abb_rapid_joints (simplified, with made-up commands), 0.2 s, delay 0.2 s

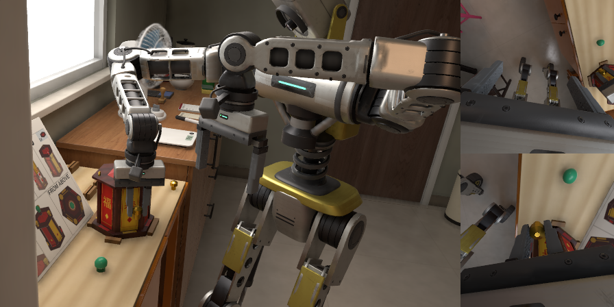R joints 80 52 -102 116 -105 75 7, 374 -201 856, 0 0 -100, 86 -51 0, 23. L joints 116 29 -104 102 -68 85 -111, 416 89 1072, 0 0 -100, 0 -100 0, 110. Torso joints 431. Base. Camera 960 534 1373, -73 -59 -35, -66 74 12
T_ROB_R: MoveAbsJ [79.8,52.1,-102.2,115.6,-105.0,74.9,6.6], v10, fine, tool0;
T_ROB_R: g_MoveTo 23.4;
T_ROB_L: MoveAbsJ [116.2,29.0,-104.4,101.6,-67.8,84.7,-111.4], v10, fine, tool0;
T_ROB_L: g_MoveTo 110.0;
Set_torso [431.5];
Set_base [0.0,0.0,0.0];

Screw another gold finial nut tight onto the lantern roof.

T_ROB_R: MoveAbsJ [88.3,62.3,-100.4,119.2,-96.5,79.9,-49.3], v300, fine, tool0;
T_ROB_R: g_MoveTo 0.4;
T_ROB_L: MoveAbsJ [116.2,29.1,-104.4,101.6,-67.9,84.7,-111.4], v10, fine, tool0;
Set_torso [432.4];
Set_base [0.1,0.0,0.0];
